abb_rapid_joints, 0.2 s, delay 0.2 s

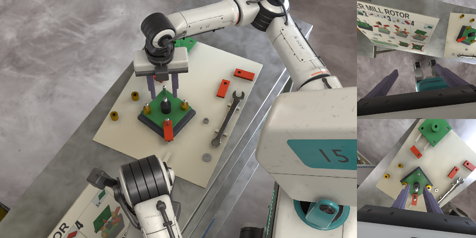R joints 99 57 -82 98 -83 104 -66, 461 -311 127, 0 0 -100, -95 -31 0, 46. L joints 153 25 -113 89 145 -101 57, 353 118 346, 0 0 -100, 0 -100 0, 128. Torso joints 313. Base. Camera 235 343 1221, 14 -47 -87, -97 -23 -3
T_ROB_R: MoveAbsJ [98.6,57.2,-81.8,98.0,-83.0,104.4,-65.8], vmax, fine, tool0;
T_ROB_R: g_MoveTo 45.5;
T_ROB_L: MoveAbsJ [153.1,25.4,-112.6,89.0,145.0,-101.1,57.4], vmax, fine, tool0;
T_ROB_L: g_MoveTo 128.0;
Set_torso [313.0];
Set_base [0.0,0.0,0.0];

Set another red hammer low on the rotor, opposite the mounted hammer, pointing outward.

T_ROB_R: MoveAbsJ [99.1,58.5,-84.5,85.0,-86.1,103.4,-59.4], vmax, fine, tool0;
T_ROB_R: g_MoveTo 75.1;
T_ROB_L: MoveAbsJ [153.2,25.4,-112.6,88.9,145.0,-101.2,57.3], vmax, fine, tool0;
Set_base [-0.2,0.0,0.0];
